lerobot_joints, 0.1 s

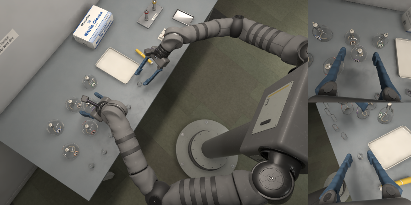R joints 57 26 -61 90 -128 70 -35, 619 25 68, 27 63 -73, 92 -39 0, 52. L joints 57 38 -54 84 -161 77 13, 754 266 78, 66 -4 -75, -7 -100 0, 92. Camera 396 393 1036, 11 -28 -95, -87 -49 4
{"right_j1.pos": 57.4, "right_j2.pos": 26.5, "right_j3.pos": -60.8, "right_j4.pos": 90.4, "right_j5.pos": -127.7, "right_j6.pos": 70.4, "right_j7.pos": -35.0, "right_grip.pos": 42, "left_j1.pos": 57.4, "left_j2.pos": 38.1, "left_j3.pos": -54.0, "left_j4.pos": 84.4, "left_j5.pos": -161.2, "left_j6.pos": 77.3, "left_j7.pos": 12.6, "left_grip.pos": 74}

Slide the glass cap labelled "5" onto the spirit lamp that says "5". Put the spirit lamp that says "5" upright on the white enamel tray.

{"right_j1.pos": 55.6, "right_j2.pos": 24.2, "right_j3.pos": -61.9, "right_j4.pos": 87.1, "right_j5.pos": -129.1, "right_j6.pos": 67.7, "right_j7.pos": -35.7, "right_grip.pos": 42, "left_j1.pos": 57.9, "left_j2.pos": 36.6, "left_j3.pos": -58.4, "left_j4.pos": 77.9, "left_j5.pos": -157.6, "left_j6.pos": 68.8, "left_j7.pos": 15.1, "left_grip.pos": 74}
